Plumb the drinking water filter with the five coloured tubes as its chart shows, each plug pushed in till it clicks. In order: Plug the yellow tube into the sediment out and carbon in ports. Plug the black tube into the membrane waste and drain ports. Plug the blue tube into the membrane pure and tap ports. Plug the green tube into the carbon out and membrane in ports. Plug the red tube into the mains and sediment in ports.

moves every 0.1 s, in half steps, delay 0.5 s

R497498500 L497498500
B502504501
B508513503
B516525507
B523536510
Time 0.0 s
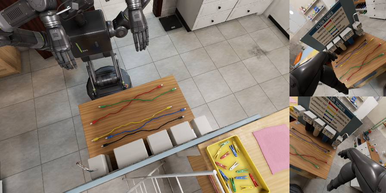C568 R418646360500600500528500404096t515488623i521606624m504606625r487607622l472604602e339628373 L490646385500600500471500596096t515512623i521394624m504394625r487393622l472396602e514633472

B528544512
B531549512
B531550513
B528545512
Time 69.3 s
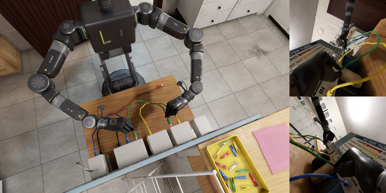C568 R485712289569566469572433518000t515539625i516555627m507545563r490543556l478542551e372675337 L536711308467571437578557524000t515463625i517447626m506455563r489456555l477458551e575674416

R503498493 L503498493
R503498493 L503498493
R500498494 L503498493500498500500
Lt503474489i505527487
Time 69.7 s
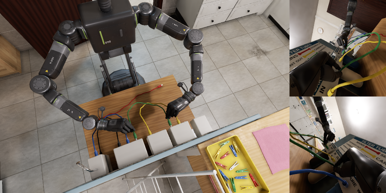C568 R486712287571562466570432522000t515539625i516555627m507545563r490543556l478542551e373678338 L537711306467571438578557524000t515463625i517447626m506455563r489456555l477458551e574674415

L501498496t503470487i505531484
R500500496 Lt504467484i506535481
Lt505463481i508539477
Lt506461478i509541474
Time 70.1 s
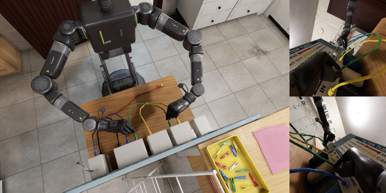C568 R486712286571562467570432522000t515539625i516555627m507545563r490543556l478542551e374678337 L537711304467571438578557524000t515463625i517447626m506455563r489456555l477458551e573675413

Lt506459477i509542472
R500498489 L504498491
R503500480 L508500484
R504500474 L512502479
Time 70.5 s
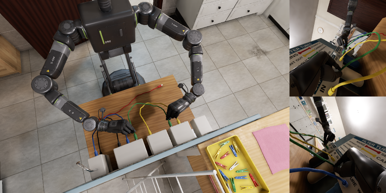C568 R486712286571562467570432522000t515539625i516555626m507545563r490543556l478542551e375678337 L537711304467571438578557524000t515463625i517447626m506455563r489456555l477458551e572675412

R505502470 L513504477
R504500467 L514502473
R505502464 L516502470
R506502462i509457473 L518504470
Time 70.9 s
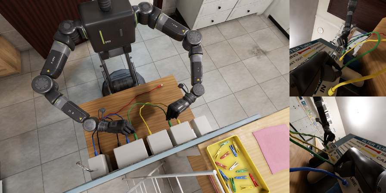C568 R487712285571562467570432522000t515539625i516555626m507545563r490543556l478542551e375678337 L537711304467571438578557524000t515462624i517446626m506455563r489456555l477458551e572675412

R505504464 L518506470t505465482i508539477r500501501l501500500
R503502463t504539478i508459475 Lt504467484i507537480m500500501
R503502465t503535483i506463480r499500501 L513504477t504471487i506533483m500501501l501500501
R504502467t502530486i505468484m500500501r500499501l501500501 L513504477t503476490i505528487m500501502r500500501
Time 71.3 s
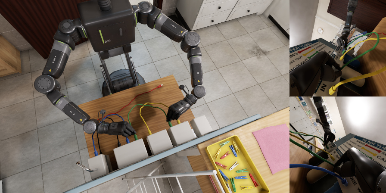C568 R487712283571562468570432522000t516539625i516555626m507545563r490543556l478542551e379678336 L538711302466571438578557523000t515462624i517446626m506455563r489456555l477458551e569675408

R503502469t501525490i504473488m500499502r500499502 L512504481t502479492i504524490m500501502r500501502l501501502
R502500479t500520493i502479492m500499503r500499502l501499502 L507502488t502484495i503519493m500500503r500501503l501501502
R498498493t500516495i502483494m500499503r500499503l500499502 L503500499t501487496i502515494m500500503l501501502
R498496499t500518494i502482493m500500503l500499502 L500500504t502485495i503516494m500500503r500501502l501501502
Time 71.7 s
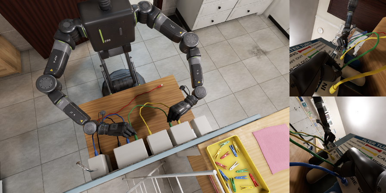C568 R487712283572562469569432523000t516539625i517555627m507545563r490543556l478542551e381678335 L539711301466571438578558523000t515462625i517446626m506455563r489457556l478458551e568676406

R498496506t499519493i500481492r500499502l500499502 L498498506t502484495i503517494
R498496506t498520493i498480492 L498496506t502483494i503519492r500500501
Rt496521492 Lt502482494i503520492
Rt497522491i496478490 Lt501481493i502521491
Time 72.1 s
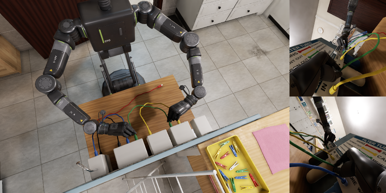C568 R487712283571562468570432522000t517538626i519554626m507544565r490542558l479541553e380678336 L538711301467571438578557524000t514464625i516447626m506456566r490458559l478459553e568676407

Rt500524491i501476490 Lt499480492i499522490
Rt501525490i503475489 L499498504t502479492i503524490m500500499r500500499
Rt502526490r500500499l501501499 Lm500500498r500500498l500499498
Rt502527489i504473488 Lt503478492m500500497r500499497
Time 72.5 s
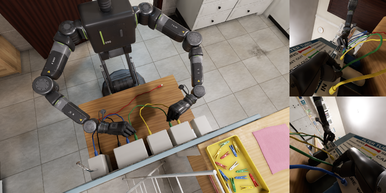C568 R487712284571563467570432521000t518538626i521554627m507544567r490541560l478540555e376678336 L538711302468571437578557525000t517463625i521447627m506456568r490459560l479460555e572675411

Rt502528488i504472487m500500499r500501499 Lm500500497l500499498
Rt502529487i504471486 Lm500500497r500499498l500499498
Rt503530487i505470486 Lm500499498r500499498
Rt503531486i506469485r500500499
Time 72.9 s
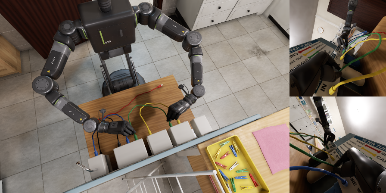C568 R487712284571562467570432522000t516538625i517554626m507544567r490541560l478540555e376678336 L538711302468571437578557525000t514464625i516447626m506456568r490459560l479460555e571675411

R501496492t503532485i506468484m500500499l500500499
R502498484t503533484i506468483 Lm500500499
R503498475t504534484i507467483 Lt503474489i505527487
R503498469t504535483i507466482m500500499 Lt504470487i506531485
R505498465t504536482i507465480r499501499 Lt504467484i507534481
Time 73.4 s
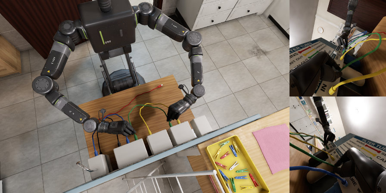C568 R487712284571562467570432522000t516538625i517554626m507544567r490542559l479541554e376678337 L538711302468571437578557525000t514464625i516447626m506456564r490457557l478459552e572675411

R503498463i507464480 Lt504466484i507535481
R502498460t504538481i507463479m500500499l500501499 Lt505465483i508536480m500500501
R502498460t503534484i506466482r500500499 Lt505464482i508537479
Rt502529487i505471486 Li508538478
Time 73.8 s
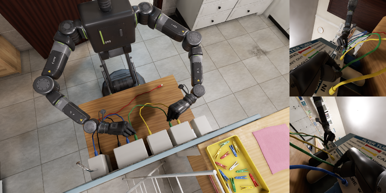C568 R487712283571563468570432522000t516538625i517554626m507544566r490542559l479541553e378678336 L538711303468571437578557525000t514464625i516447626m506455563r490457556l478459551e571675411

Rt501523491i503476490m500500501r500500501l501499501 Lt505462481i508539477
Rt500518494i502482493m500500502r500499502 Lt506462480i509539476
R502498467t500512496i501488496m500500503r500499503l501499502 Lt506461479i509540475
R499498480t499513496m500500503r500499503l500499502 Lt506460478i509541474
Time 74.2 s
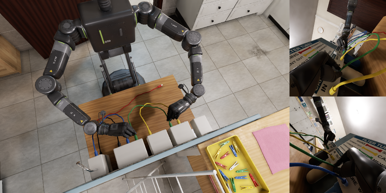C568 R488712283572563469569432523000t516538625i517554626m507544565r490542558l478541553e380678336 L538711303468571437578557525000t514463625i516447626m506455563r490457556l478459551e571675411

R497496492t499515496i500488496m500500503l500499502 Lt506459477i509542473
R496496500t500516495i501487495
R497496507t500517494i501485494 Lm500500499
R496496505t501518494i502483494 Lt506462479i509541475l500499499
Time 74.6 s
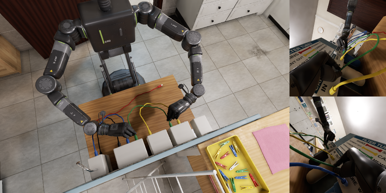C568 R488712282572563470569432523000t517537626i518553626m507544566r490542559l479541553e380678335 L538711303468571437578557525000t514463625i516447626m506455563r490457556l478459551e571675411

Rt501518494i503481493 Lt504469485i507534482r500499499
Rt502519493i504480492 Lt503476491i505527488m500499498r500499498l500499499
R499496502t501521493i503480492m500500499r500500499l501501500 Lt503479492i505524490m500500499r500500499
Rt500522492i501478491l501501499
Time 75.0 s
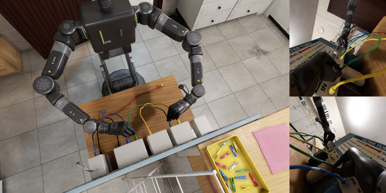C568 R487712284571563467570432522000t516538625i517554626m507544569r490541561l478539555e377678336 L538711302468571437578557525000t514462625i516446626m506455563r490457556l478459551e571675411

Rt502523491m500500498r500501498l500501498 Lm500500501l501501500
Rt502524491i504476490m500500497r500501498
Rt502524491r500501497l500501498
R500498494m500500497l500501498
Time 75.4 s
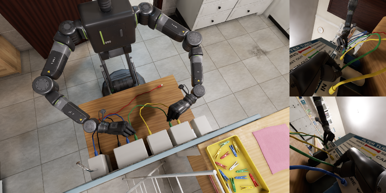C568 R487712284571562467570432521000t516538625i517554626m507544569r490541561l478539555e376678336 L538711302468571438578557525000t514463625i516447626m506454562r490456555l478457550e572675411

R502500484i503477490r500501498l500501498
R505502476t501525490i503476489m500501498r500501498
R506500468t502529487i504471486 Lt503477491i505525489r500500501
R505500464t502530487i504469485 Lt504472488i506529486
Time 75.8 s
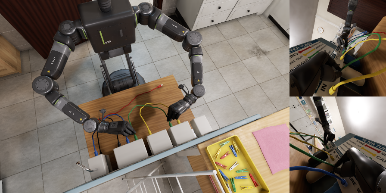C568 R487712284571562466570432521000t515538626i517554626m507544566r490542559l478541554e376678337 L538711302468571437578557525000t514463625i516447626m506455562r490457555l478458550e572675411

R503502458t502531486i505468484 Lt504468486i506533483
R504502456t502532485i505468483 Lt505465483i508536480
R504504456t502533484i505467482m500499501r500500501 Lt506462480i509539476
R504504456t503534484i506466482l501499501 Lt506459477i509542473
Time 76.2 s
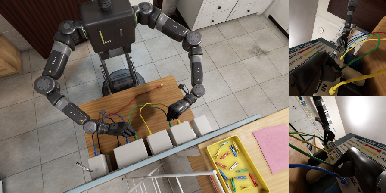C568 R488712282571562468570432522000t516538625i518554627m507545564r490543556l478542551e378678336 L538711303468571437578557525000t514463625i516447626m506454562r490457555l478458550e571675411

Rt502529488i504471486r500499501
R503504458t501523491i503476490m500500501r500499501l501499501
R502504462t500518494i502482493m500500502r500499502l500500502
R498502476t500512496i501488496m500500503r500499503l500500502
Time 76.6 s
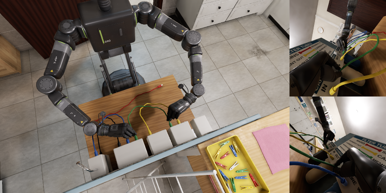C568 R488712282572562470569432523000t516538625i518554626m507545563r490543556l478542551e381678335 L538711303468571437578557525000t514463625i516447626m506454562r490457556l478458550e571675411

R498500495m500499504r500499503l500499503
R496498509t497515495i497488495
R495496513497504501500t499516495i500486495
R496498509t500517495i501484494 Lt506461479i509541474
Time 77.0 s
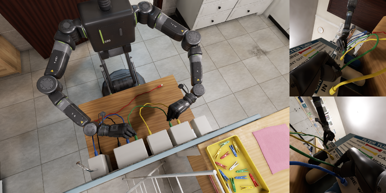C568 R488712282572562470569431523000t516537625i518553626m507544565r490542558l479541552e382678335 L538711303468571437578557525000t514462625i516446626m506454562r490457556l478458550e571675410

Rt501518494i502482493 Lt504468485i507535481r499500499
Rt501519493i502482493 Lt503476490i505527487m500500499r499499498l500499500
R499496504t502520493i504480492m500501498r500501499l501501499 Lt503477491i505526488r500499499
Rr500500498l501501498 Lt502479492i504524490
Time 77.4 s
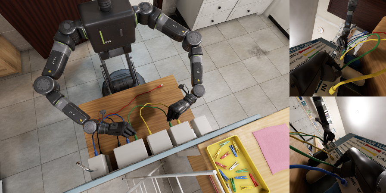C568 R487712283571563467570432522000t516537625i517554626m507543569r490541561l478540555e378678336 L538711302468571437578557525000t514462625i516446626m506454562r490457556l478458550e571675411

R497496503t502514495i503485495m500500499r500500499l501500499 L499496504t502485494i503517493m500501502r500501501l500501501
R494494504t500499498i500501499m500499504r500500502l500500502 L500494504t501500498i500500498m500502507r500501503l501501502
R486486510500502500500t500487499i499514499m499500506r500499505l500500503 L504486512500498500500t501512499i499485499m500503509r500503508l501502505
R477478517501504503500t500484499i498518499m499500506l500500503 L506474524503496499500t501515500i499483499m500501509r500503509l501503508
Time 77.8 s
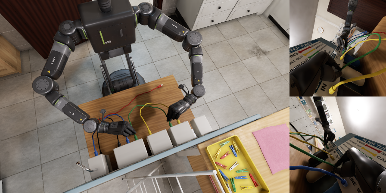C568 R487712284570563467570432522000t515538625i516554626m507543569r490541561l478540556e376678336 L538711302468571437578557525000t514462625i516446626m506454562r490456555l478458550e572675411

R468472522500506504500i499517498m500500503r500499503 L506468534503490499500t500514501i499483500l501502507
R464474527502508505500t500491500i499508499r500500502l500500502 L502472539503486499500t500506500i499493500m500499503r500501503
R461484534504514506500t500498500i500502500 L495482547502482501500m500499502r500500501
R458490544505518508500l500499501 L485490556500478504500i500501500r500500501
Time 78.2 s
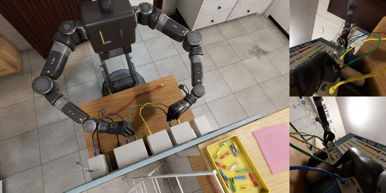C568 R487711284570563466571432521000t515537625i516555626m507543570r490541561l479540555e376678337 L539711302468571437578557525000t514464624i516445626m507456566r490457557l478459552e572675411

R448494559506524513500 L475496572499468508500
R438494573507530515500t500501500l500499501 L467500586498458510500
R434498578507532515500 L464502595501452509500
R437500575509534516500 L463502593503450508500
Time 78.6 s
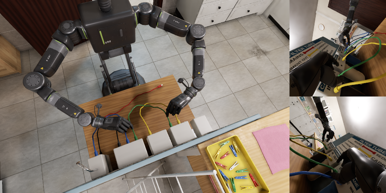C568 R480707288566565463574434517022t515521624i515572625m506543574r491540565l479540558e367673339 L540706310473572436576556532021t515478624i515428625m507457573r490460565l479461559e577670420

R441508565508534518500 L464508583507448505500
R443514555508534518500 L467516575509448504500
R445522543510532519500 L477526562515450499500
R448530536509532521500 L484538547522450498500
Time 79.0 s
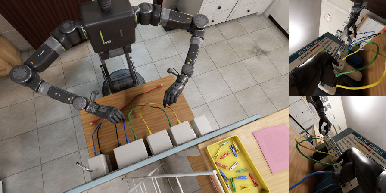C568 R468706301552573455581441499021t515522624i515572625m506543574r491540566l478539559e353669346 L535705325487571431562560550021t515478624i515428625m507456574r490460566l479461559e583670438

R450538526509532523500 L487550534527454495500
R451546518510534523500 L486558525533456493500
R454552508510534523500 L486562527535458492500
R456558503509532523500 L479564537538460491500
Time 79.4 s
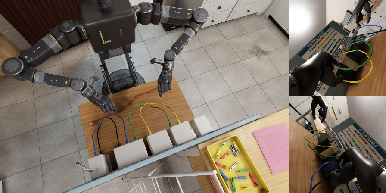C568 R454709314530581449584452474021t515522624i515572625m506543574r491540566l478539560e343667354 L529708343510575434536559572021t515478624i515429625m507456574r490460566l479461559e584669450

R460560498509532521500e528512476 L481562550538460491500
R462560494507532520500e533512474 L481558561535458492500
R464560493507532522500 L486554570531458492500
R464564493507532522500 L490554571529458492500e456548442
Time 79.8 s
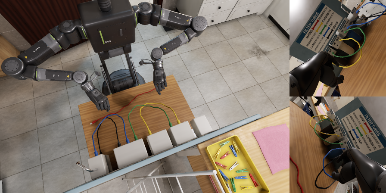C568 R442718319505587451581468451021t515522624i515572625m506543574r491540566l478539560e342668355 L527719351531585458510541591021t515478624i515429625m507456574r490460566l479461559e582672437

R465566491506530519500 L495558558524460492500e455516438
R466568489504528517500 L499564542518462492500e454484429
R471558491504522512500 L502554524511470493500e461484445
R481544495503514508500 L502540511506478496500e475502469
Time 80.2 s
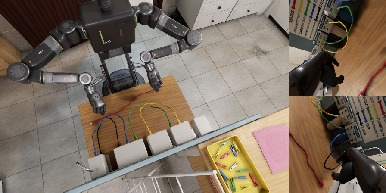C568 R433731319481589458571483432021t515522624i515572625m506543574r491540566l478539560e347671351 L524733364543590492484517597021t515478624i515429625m507456574r490460566l479461559e575679418

R492522499 L500524504
R497506501 L501510503502496501500
hold
hold
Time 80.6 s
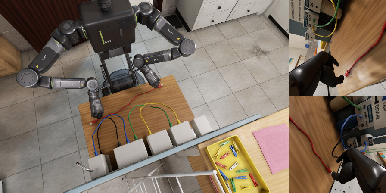C568 R424745317461586468556495418021t515522624i515572625m506543574r491540566l478539560e354676346 L523745377547586518458504591021t515478624i515429625m507456574r490460566l479461559e566683405

hold
hold
hold
L502498501
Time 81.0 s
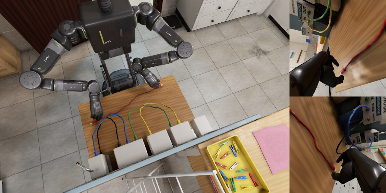C568 R422750316458586471553497415021t515522624i515572625m506543574r491540566l478539560e356679345 L523750378546586523451502587021t515478624i515429625m507456574r490460566l479461559e562684401

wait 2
R508514495t500501500i500499500 L507516494i500501500e496492494
R514530486499502502500t500504500i500495500 L512532485t500496500i500504500e493488489
R512540485t500504500 L512540485e493498491
R507536492500500500500t500504500i500495500 L508538490i500504500e493510495
R503526497t500504500i500495500 L503528497t500497500i500504500
R501516503t500504500i500495500 L501516503i500504500
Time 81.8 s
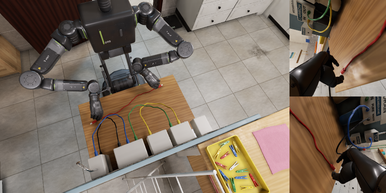C568 R422750316458586471553497415021t515522624i515572625m506543574r491540566l478539560e356679346 L524750377546586523451502587021t515478624i515429625m507456574r490460566l479461559e563684402

Rt500504500i500495500 Lt500497500i500504500
Rt501504500i500495500 Lt501497501i500505500
R500502500t501504500i500494500 Li500505500
Rt502505500i501494500 Lt501496500i500505500
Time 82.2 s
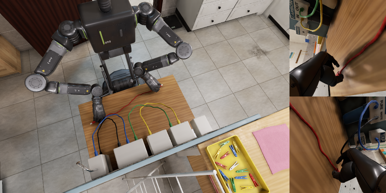C568 R425758313457586471552498415013t515527624i515567625m506543574r491540566l478539560e360683344 L526758374546586524451502587015t515474624i515433625m507456574r490460566l479461559e561683400

Rt501505500i501493500 Lt502495500i501505500
Rt501504500i501492499 Lt502494500i501506500
Rt500505500i501491499 Lt501495500i501507500
Rt500504500i501491498 Lt501494500i501507500
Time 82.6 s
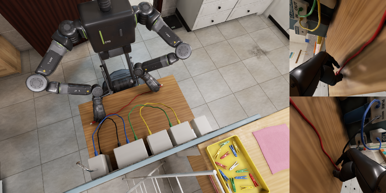C568 R425759314457586471553497415007t514530624i515561626m506543574r491540566l478539560e361684344 L526759375546586523451502587010t514471624i515438626m507456574r490460566l479461559e561684400

Rt500505500i501492498 Lt501494500i501507499
Rt501506500i502492498 Lt501494500i502510498
Rt501506498i501491497 Lt501494500
R499500502t503517494i504479492m500500498r500500498l501500498 Lt501493500
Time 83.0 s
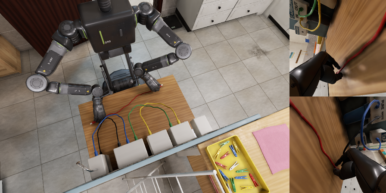C568 R425759313458586470553497415000t515535624i516557627m506543574r491540566l478539560e361684344 L526759374546586523451503587003t514467625i516442626m507456574r490460566l479461559e561684400

R500492504t504527488i506468485m500500497r500500497 L499494504t501492497i501510497
R500480506t504531485i507465482m500500497l501500497 L498482506500500500500t503481493i504522492m500500497r500499498l500500498
R501462509t504528487i506469484m500500497r500500497l501500497 L495466509t504472486i506532485r500500497l500500497
R501454513t502520492i504477490m500500497r500500497 L492456510t503478491i504523490m500500497r500500497l501500497
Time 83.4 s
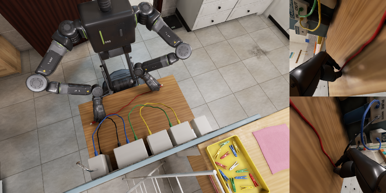C568 R425759314457586471553497415000t514538625i516555627m506543574r491540566l478539560e361684344 L526759374546586523451503587000t514463625i516445627m507456574r490460566l479461559e561684400

R501456513t502516495i503481493m500500497l500500498 L492456510t502482493i503518493m500500497r500500497l501499497e501478496
R501466509m500500497r499500497l500500498 L495466509t502482494m500500497r500500497e497472490
R502480505m500500497l500500498 L497482503m500500497r500500497l500500498e497480490
Rm500500497r500501497l500501498 L499494502m500500497r500500497l500500498e498492495
